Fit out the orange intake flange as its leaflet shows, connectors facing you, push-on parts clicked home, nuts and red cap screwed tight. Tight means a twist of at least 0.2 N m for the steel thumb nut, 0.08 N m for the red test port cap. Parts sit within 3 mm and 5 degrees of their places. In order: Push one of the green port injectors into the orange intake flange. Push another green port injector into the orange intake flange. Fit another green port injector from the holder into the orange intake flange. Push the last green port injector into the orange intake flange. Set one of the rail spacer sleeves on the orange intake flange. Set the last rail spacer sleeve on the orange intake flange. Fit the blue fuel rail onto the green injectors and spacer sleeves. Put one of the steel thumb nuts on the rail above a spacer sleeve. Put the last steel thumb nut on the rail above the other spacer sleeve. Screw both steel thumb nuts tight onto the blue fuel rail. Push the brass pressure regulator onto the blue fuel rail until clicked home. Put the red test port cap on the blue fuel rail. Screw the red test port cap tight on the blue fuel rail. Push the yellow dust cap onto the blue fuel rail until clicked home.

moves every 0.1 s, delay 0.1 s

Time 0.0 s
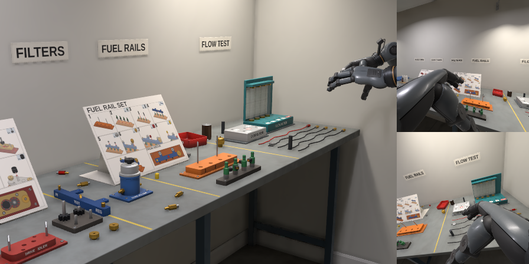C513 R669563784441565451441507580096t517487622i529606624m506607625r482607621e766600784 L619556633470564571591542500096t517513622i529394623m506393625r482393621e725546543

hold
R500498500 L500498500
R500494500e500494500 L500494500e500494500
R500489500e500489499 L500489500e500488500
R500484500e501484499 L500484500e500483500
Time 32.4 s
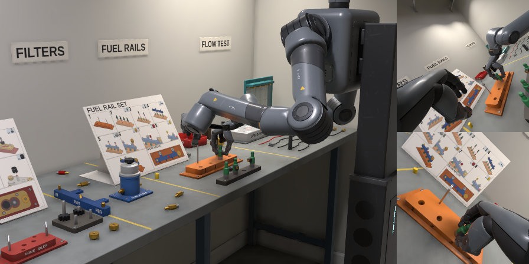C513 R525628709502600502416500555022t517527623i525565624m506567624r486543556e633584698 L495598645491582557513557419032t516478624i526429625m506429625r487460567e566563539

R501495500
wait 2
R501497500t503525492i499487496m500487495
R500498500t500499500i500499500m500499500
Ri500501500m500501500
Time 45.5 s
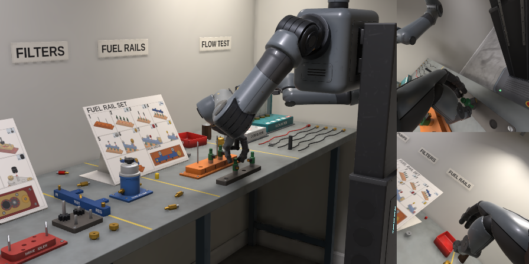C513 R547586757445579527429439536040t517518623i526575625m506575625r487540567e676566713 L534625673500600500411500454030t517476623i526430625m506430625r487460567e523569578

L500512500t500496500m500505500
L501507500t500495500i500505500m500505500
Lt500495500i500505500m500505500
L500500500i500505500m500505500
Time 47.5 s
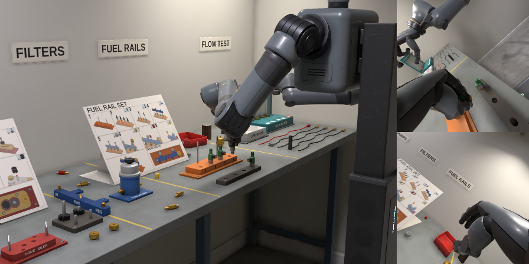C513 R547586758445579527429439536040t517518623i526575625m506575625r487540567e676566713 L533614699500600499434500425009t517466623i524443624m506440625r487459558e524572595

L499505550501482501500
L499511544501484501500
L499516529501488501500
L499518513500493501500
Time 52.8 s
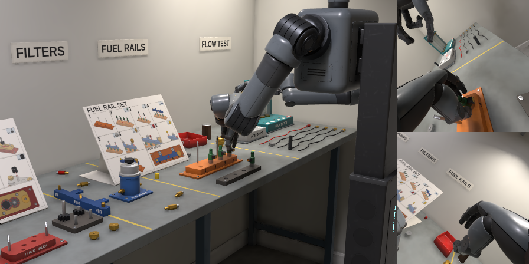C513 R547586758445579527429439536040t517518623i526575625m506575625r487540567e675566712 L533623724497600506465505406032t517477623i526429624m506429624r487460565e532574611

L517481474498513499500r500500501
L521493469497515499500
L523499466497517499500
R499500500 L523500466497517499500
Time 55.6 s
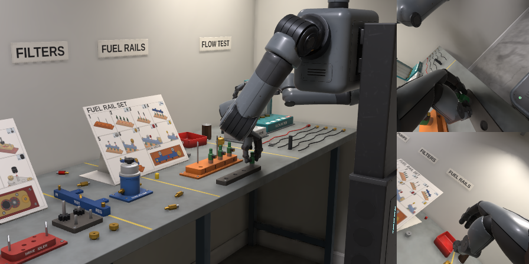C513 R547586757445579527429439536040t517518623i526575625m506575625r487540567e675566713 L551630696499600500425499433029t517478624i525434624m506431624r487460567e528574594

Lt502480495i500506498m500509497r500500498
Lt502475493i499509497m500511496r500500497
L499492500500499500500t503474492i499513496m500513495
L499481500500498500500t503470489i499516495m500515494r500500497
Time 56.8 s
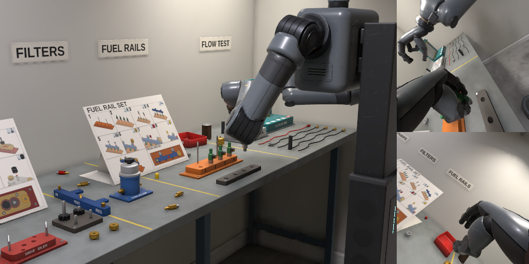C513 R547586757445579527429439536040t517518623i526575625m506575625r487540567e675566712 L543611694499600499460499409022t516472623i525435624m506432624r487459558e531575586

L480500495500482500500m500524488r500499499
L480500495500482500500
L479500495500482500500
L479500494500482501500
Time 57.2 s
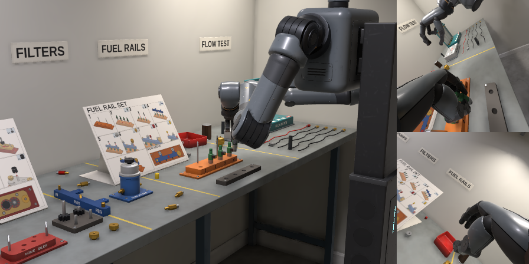C513 R547586757445579527429439536040t517518623i526575625m506575625r487540567e675566712 L534611692500600499487499401022t516472623i525434624m506432624r486458556e536577582

L479500494500482501500
L479500495500482500500
L479500495500482500500
L479500494500482501500
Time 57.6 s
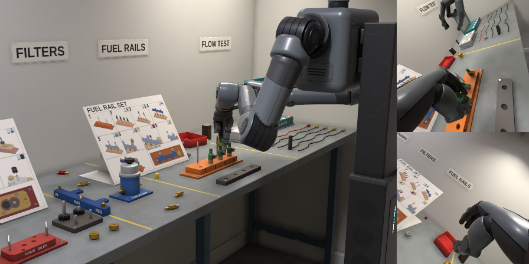C513 R547586757445579527429439536040t517518623i526575625m506575625r487540567e675566712 L525611690500600500515500401022t516472623i525434624m506432624r486458556e540579580

L479500494500482501500
L480500495500481500500
L479500495500481500500
L479500495500482500500
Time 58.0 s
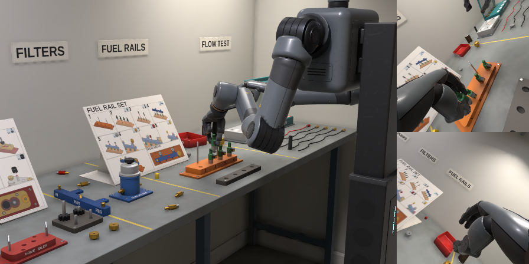C513 R547586757445579527429439536040t517518623i526575625m506575625r487540567e675566712 L515611688500600500542500409022t516472623i525434624m506432624r486458556e545581580

L481503495500482501500
L483508495500482501500
L486515496500482500500
L490520497500483500500
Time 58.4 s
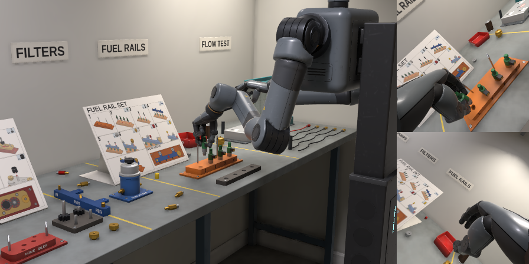C513 R547586757445579527429439536040t517518623i526575625m506575625r487540567e675566712 L507613686500600500565500424022t516472623i525434624m506432624r486458556e550582583

L494519499500487501500
L497515499500491501500
L498509499500495500500
L499504500500498500500
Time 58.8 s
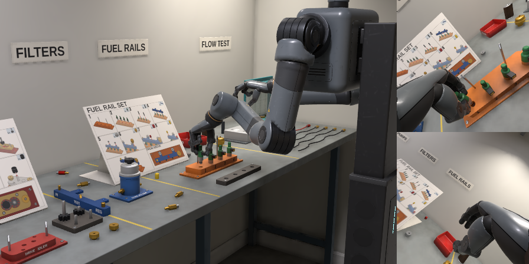C513 R547586757445579527429439536040t517518623i526575625m506575625r487540567e675566712 L504621685500600500578500437022t516472623i525434624m506432624r486458556e555584586

L499501500500499500500
hold
L500500500
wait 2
L501502500499500501500
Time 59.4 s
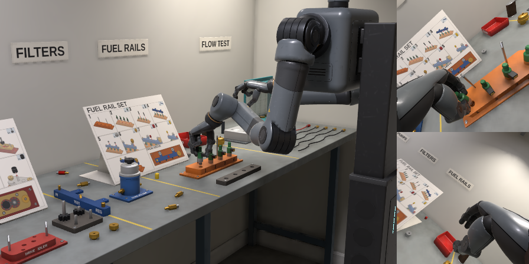C513 R547586757445579527429439536040t517518623i526575625m506575625r487540567e675566712 L504621686500600500579500438022t516472623i525434624m506432624r486458556e555584587

L502506500499501503500
L502508500
L501508499
L500508500
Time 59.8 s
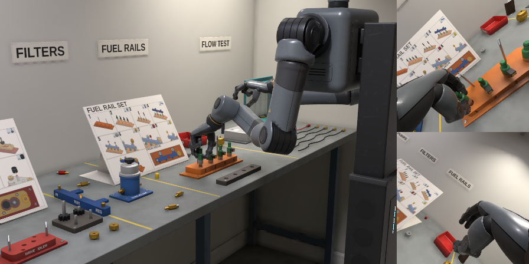C513 R547586757445579527429439536040t517518623i526575625m506575625r487540567e675566712 L505624686497600499578502438022t516472623i525434624m506432624r486458556e556584586

L500511500
L500512500
L501512500
L500517499
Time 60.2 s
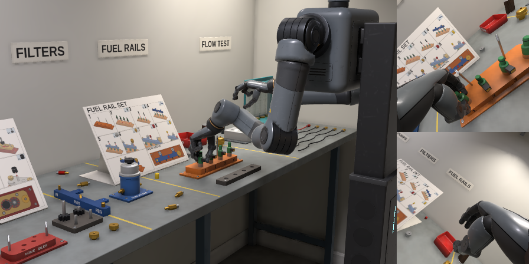C513 R547586757445579527429439536040t517518623i526575625m506575625r487540567e675566712 L505627686496600500578502438022t516472623i525435624m506433624r486458556e556584586

L500521499t507457477i498522491m500523489r500499500
R498502502 L500522499
L500520499
L501514499
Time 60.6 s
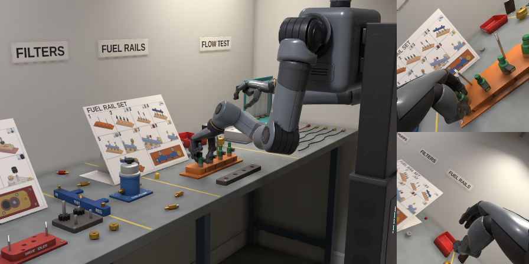C513 R548586757445579527430439536040t517518623i526575625m506575625r487540567e675566712 L504627686495600501578504438022t516473622i525436623m506433623r486457556e556584586

L501507499
L500501499
L501496499
L501495500
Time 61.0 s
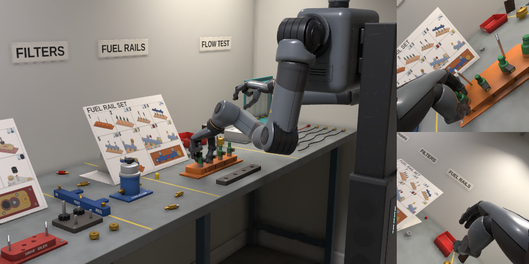C513 R547586757445579527429439536040t517518623i526575625m506575625r487540567e675566712 L505627686497600499578502438022t516473622i525435623m506433624r486457556e556584586

R500499499 L501495499
hold
hold
L500497500t506462482i498519493m500520491
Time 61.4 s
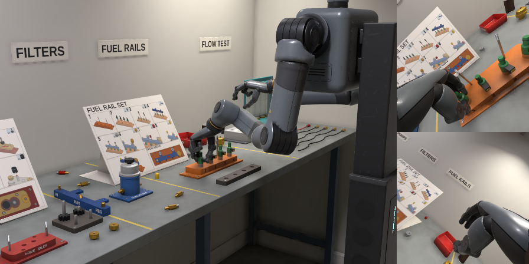C513 R547586758445579527429439536040t517518623i526575625m506575625r487540567e675566712 L505627686497600499578502438022t516472622i525435624m506432624r486457556e556584586

Lt502483495i499508498m500509497
L500498499t500501500i500499500m500499500
Li500499500m500499500
Lt500501500i500499500m500498500
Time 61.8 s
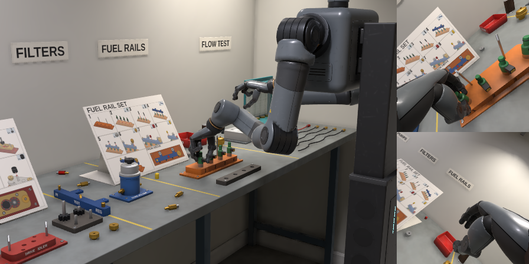C513 R547586757445579527429439536040t517518623i526575625m506575625r487540567e675566712 L504627686497600499578502438026t516474623i525433624m506431624r486457556e556584586

Lt500501500i500499500m500498500
L501499500t500504500i500496500m500496500
Lt500508500i501492500m500492500r500501504
Lt501506500i501491500m500494500r500501505
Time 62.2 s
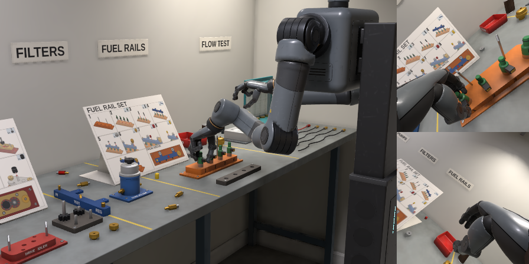C513 R547586757445579527429439536040t517518623i526575625m506575625r487540567e675566712 L505626686497600499578502438032t516477623i526430624m506428624r486457556e556584586

R501500500t500502500i500497500m500497500 L500499500i500496500m500498500r500501505
R508503503501499497500t500504500i500495500m500495500 L498492499502501502500t500501501i500501500m500502500r500501505
R518507507503497493500t500504500 L495483497504503505500t500500501i500502500m500502500r500501505
R528511512505496489500m500498499 L490478495507504509500r500501504
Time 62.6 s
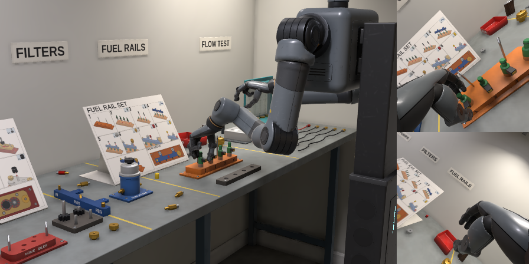C513 R549587758447581527427441534034t517521623i526572625m506571625r487540567e677564713 L504624685495600501577505437041t517482623i526424624m506424624r487459563e556584586

R537514515506496486500t501514497i499493498m500493497r500500498 L486476494510505512500
R541516516507496484500t500499500i500499500m500499500r500499500 L483475493512506513500r500501501
R542516516507496484500t500507499i500496499m500496499r500500499 L482475492512506513500e497494473
R542517517508497484500t499495502i500503501m500504502r500500501 L481475491513506512500
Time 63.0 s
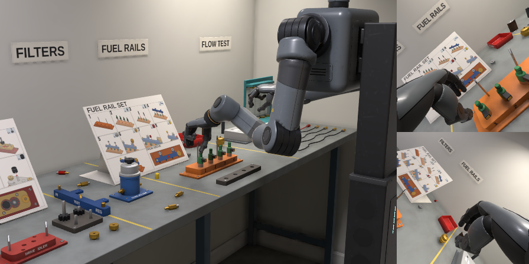C513 R567594764464588532414455524024t517527622i525568624m506567624r487540566e687548720 L497613684479596518569528433040t517482624i526425624m506425624r487460566e556583577

R542518517509497483500m500503501 L481476491513506512500
R543518517510498483500 L482477492513506512500
R543519517510499485500t500498500 L483478493512505511500
R542523516510499485500 L486482494510504509500
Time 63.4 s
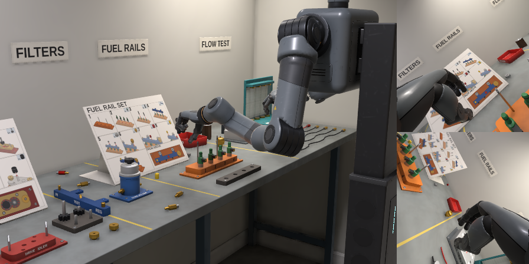C513 R587601772484589542404476516029t516524624i526570625m506570625r487540567e694532722 L488602681465586538556552435040t517482624i526425624m506425624r487460566e556580567

R540526516511500485500 L490487496507503506500
R532532513511501487500 L494493498504501503500
R523537509509501489500e498521493
R514532505507501492500e496520495
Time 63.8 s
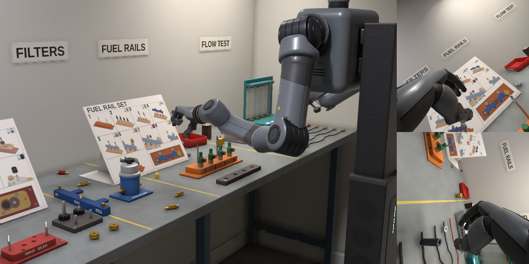C513 R603614778502583555401494513030t517524624i526570625m506570625r487540567e697531719 L484597680461579547550561439040t517482624i526425624m506425624r487460566e558579565

R507524503505501495500 L500501501500500500500
R502514501502500497500 L500501500
R500506500501500499500
hold
